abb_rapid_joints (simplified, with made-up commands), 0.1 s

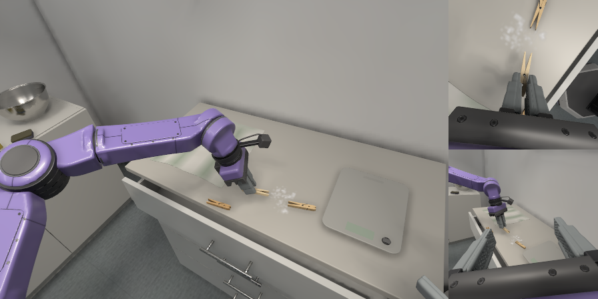R joints 147 100 58 129 -33 -40 138, 461 -225 294, 59 80 -7, 78 -54 32, 94. L joints 118 34 62 83 98 75 -46, 607 129 70, 19 -27 -95, -91 -41 -6, 12. Torso joints 632. Camera 239 -94 592, 59 46 -66, 53 -84 -11
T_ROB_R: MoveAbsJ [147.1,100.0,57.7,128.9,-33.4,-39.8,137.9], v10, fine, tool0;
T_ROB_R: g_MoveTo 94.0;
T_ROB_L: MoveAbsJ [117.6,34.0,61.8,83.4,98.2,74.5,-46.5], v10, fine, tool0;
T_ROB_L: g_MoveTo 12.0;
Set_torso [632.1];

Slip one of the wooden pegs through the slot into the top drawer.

T_ROB_L: MoveAbsJ [120.8,28.9,60.9,86.8,97.1,81.2,-51.1], v300, fine, tool0;
T_ROB_L: g_MoveTo 0.0;
